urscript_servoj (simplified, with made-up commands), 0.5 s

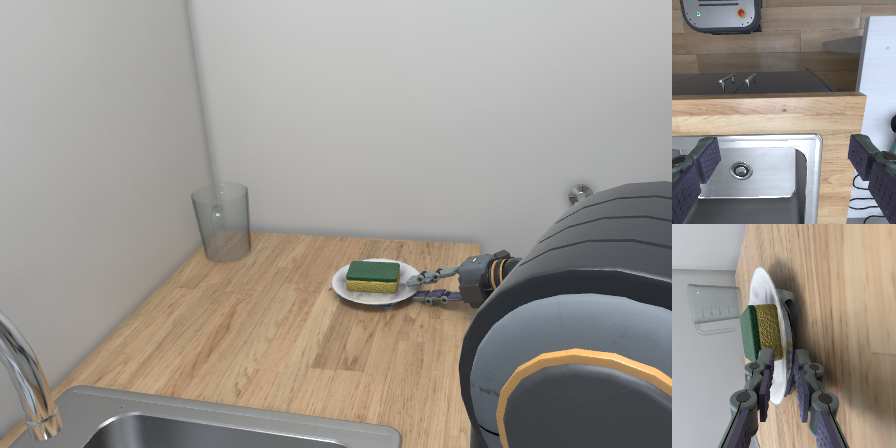R joints -22 46 115 -20 -40 -19, 531 -428 27, 87 -32 -37, -35 12 -93, 18. L joints -2 134 119 129 -68 22, 402 337 236, 0 0 -100, 0 100 0, 106. Torso joints 749. Camera 440 455 546, 24 -88 -40, -97 -24 -6
right: servoj([-0.3917, 0.8112, 1.9993, -0.3424, -0.7013, -0.3357])
right: rq_move(212)
left: servoj([-0.0366, 2.3356, 2.0780, 2.2541, -1.1937, 0.3863])
left: rq_move(0)
set_torso([0.749])

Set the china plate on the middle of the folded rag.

right: servoj([-0.5380, 0.9380, 2.1098, -0.4352, -0.7774, -0.1286])
